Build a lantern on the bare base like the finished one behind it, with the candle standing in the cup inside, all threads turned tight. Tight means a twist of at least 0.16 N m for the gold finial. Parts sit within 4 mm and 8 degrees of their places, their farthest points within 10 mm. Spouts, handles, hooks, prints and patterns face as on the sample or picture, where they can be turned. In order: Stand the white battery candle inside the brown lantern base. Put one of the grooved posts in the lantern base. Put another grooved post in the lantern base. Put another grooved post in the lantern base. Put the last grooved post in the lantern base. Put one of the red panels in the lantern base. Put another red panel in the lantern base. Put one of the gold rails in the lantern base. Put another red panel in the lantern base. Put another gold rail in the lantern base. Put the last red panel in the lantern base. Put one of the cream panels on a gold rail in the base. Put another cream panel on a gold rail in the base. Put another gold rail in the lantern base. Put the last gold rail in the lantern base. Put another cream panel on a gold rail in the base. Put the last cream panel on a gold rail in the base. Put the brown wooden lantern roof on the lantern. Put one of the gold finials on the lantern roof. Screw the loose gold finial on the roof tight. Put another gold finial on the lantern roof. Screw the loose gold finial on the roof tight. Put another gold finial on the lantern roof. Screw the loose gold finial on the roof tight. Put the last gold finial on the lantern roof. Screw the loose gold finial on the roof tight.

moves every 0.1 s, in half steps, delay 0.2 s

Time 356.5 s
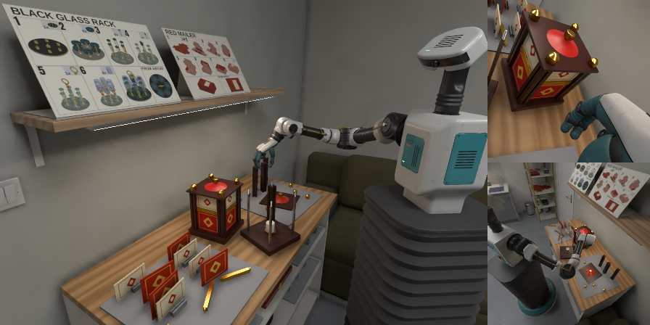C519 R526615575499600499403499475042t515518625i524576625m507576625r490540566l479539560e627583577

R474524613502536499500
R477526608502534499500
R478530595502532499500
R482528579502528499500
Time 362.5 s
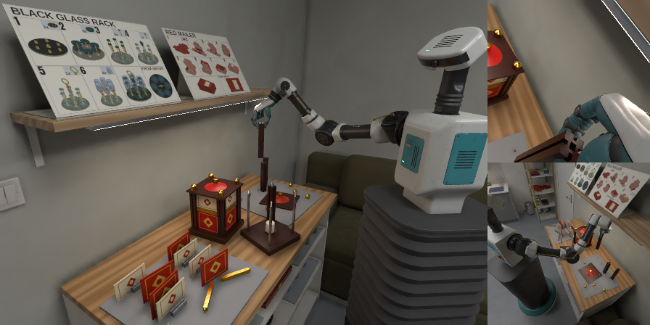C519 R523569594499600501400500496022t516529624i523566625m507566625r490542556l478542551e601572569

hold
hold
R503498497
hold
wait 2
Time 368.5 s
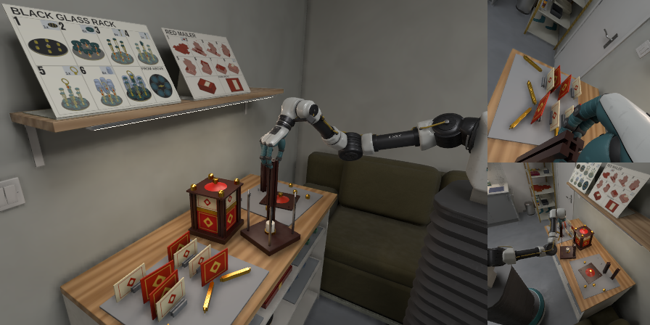C519 R529585488498600499421498438021t515529624i524565625m506566625r490543556l478542551e613577526

R501560498
R501558498
R501558498
R501558498
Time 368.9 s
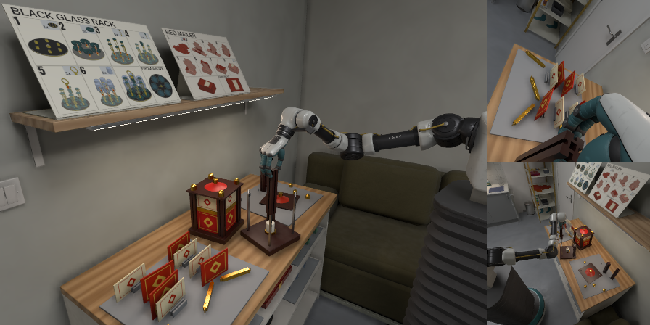C519 R529594488498600499421498438021t515529624i524566625m506566625r490543556l478542551e616578530

R501560498
R503560497
R502560499
R502560499
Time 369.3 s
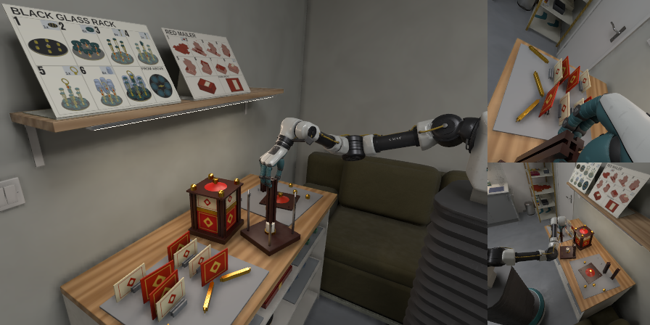C519 R529605488498600499421498438021t515529624i524566625m506566625r490543556l478542551e619581532

R502560499
R503560497
R504562499
R504562499
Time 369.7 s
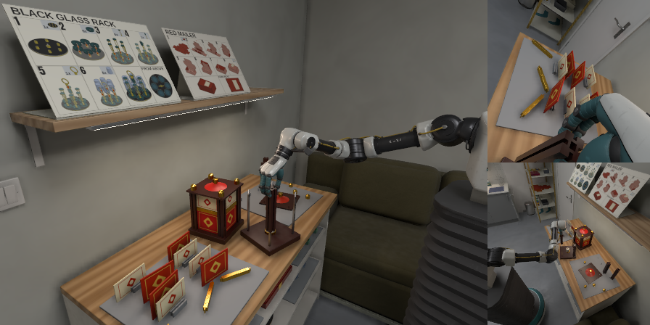C519 R528615488498600499421498438021t515529624i524566625m506566625r490543556l478542551e620584532

R502560499
R502554499
R504548499
R504542499
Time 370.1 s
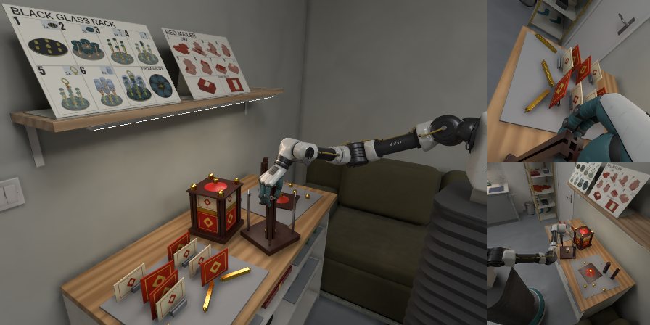C519 R528624488498600499421498438021t516529624i524566625m506566625r490543556l478542551e622589531

R504538499
R504534499
R504528499
R502520499
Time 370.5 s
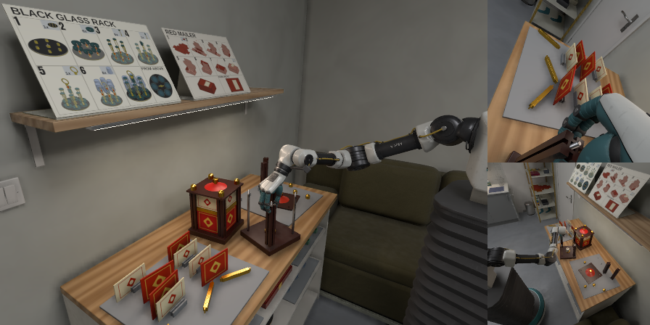C519 R528630488498600499421498438021t516529624i524566625m506566625r490543556l478542551e623591530

hold
hold
R502510499
R504504499
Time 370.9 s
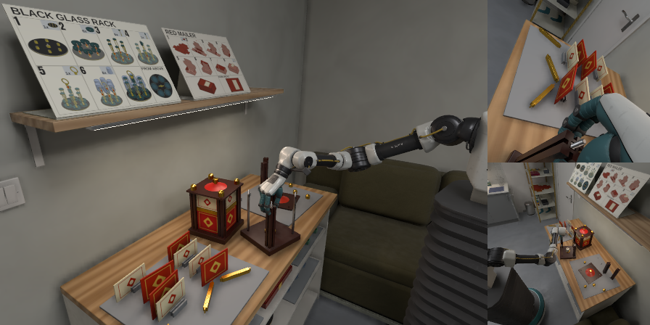C519 R528631488498600499421498438021t516529624i525566625m506566624r490543556l478542551e623592530

R504500499
R504498499t503523492i498487496m499488496
R504496499t501508498i499496499m500496499
R504496499500502500500t500499500i500501500m500501500
Rt500497500i500503500m500503500
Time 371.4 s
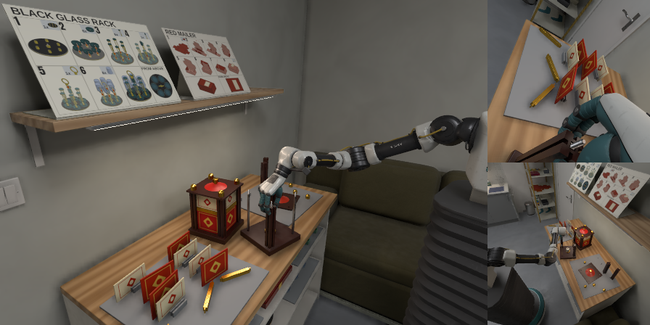C519 R528630488498600499421498438022t516529624i525566625m506566625r490543556l478542551e623591530

Rt500496500i500505500m500505500
Rt500492500i500507500m500508500r500498504l500499504
Ri499505500m500505500r500499503l500499503
Rt500496500m500502500r500498506l501498506
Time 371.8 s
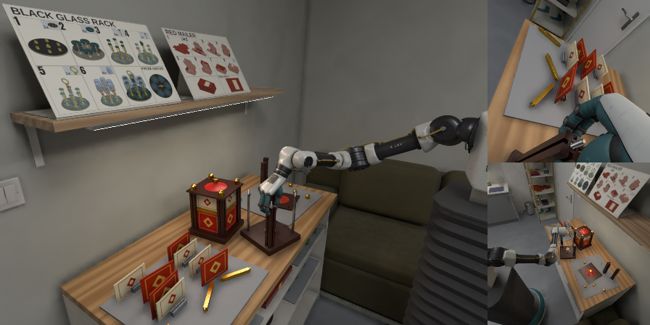C519 R529630488498600499421498439030t515525624i525570625m506571625r490543556l478541551e623591530

Rm500499500r500499504l500500503
Rl500500503
Rr500500502l500500502
Rr500500502
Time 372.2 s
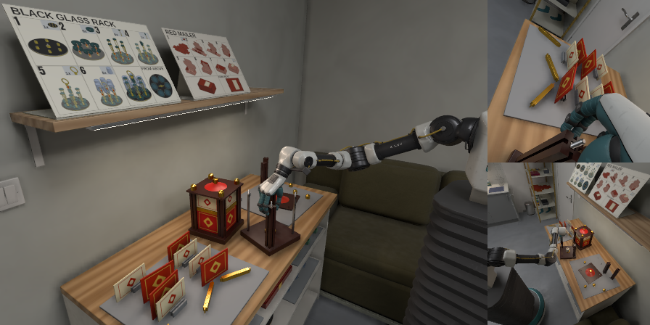C519 R529630488498600499421498439039t515520624i524574625m506574625r490540562l478540557e623591530

R502494499r500500502
R502484499r500500502l501500501
R502472499r500500502
R504448499
R502428499t500498500i500502500m500502500l500499501
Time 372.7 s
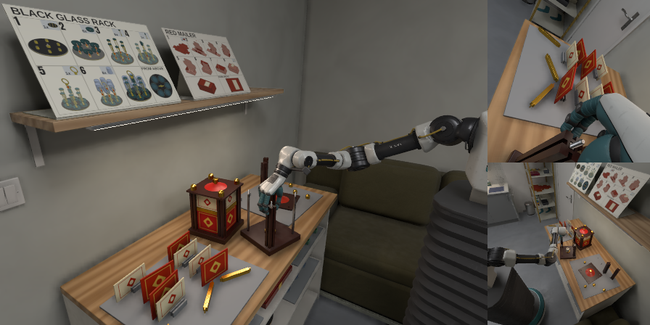C519 R528629488498600499421498439039t515520624i524574625m506574625r490540565l479540559e623590531

R490420511500508500500
R481426522500516500500
R480450526502518499500
R484472519502512499500
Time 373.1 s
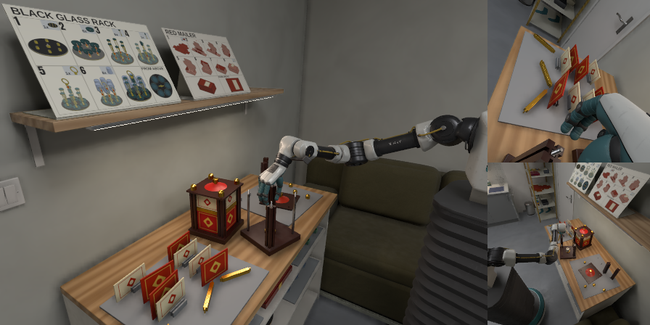C519 R527616490498600499419498442042t515518624i524576625m506575625r490540566l479539560e620585532

R492488508
R499494502500502500500
hold
hold
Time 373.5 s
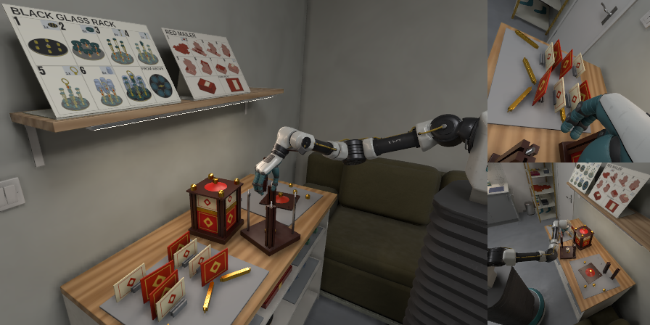C519 R524611493499600500415499447043t515518624i524576625m506576625r490540566l479539560e619584530

hold
B500498498
B500493492
B501486483
B501478473
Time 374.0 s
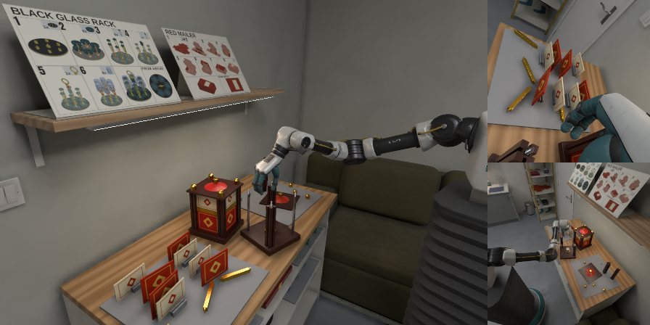C519 R524611494499600500415499448043t515518624i524576625m506576625r490540566l479539560e619584532

B501471465
B501466458
B501461452
B501457448
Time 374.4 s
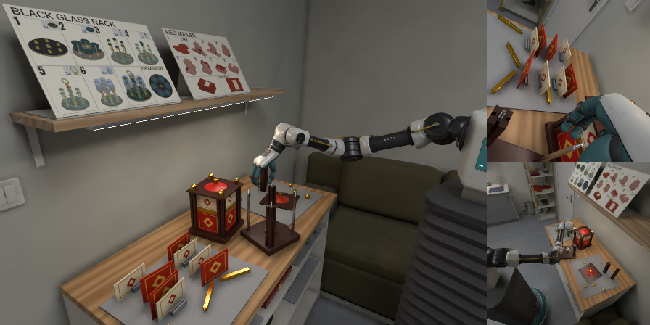C519 R521611519499600500410499456043t515518624i524576625m506576625r490540566l479539560e619584549

B501454444
B500454443
B500454443
B501455444
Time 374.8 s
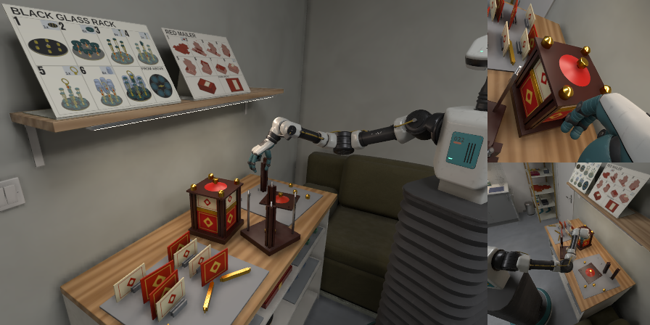C519 R522612563499600500404499471043t515518624i524576625m506576625r490540566l479539560e624584579

B501457448
B501461452
B501467459
B501472466
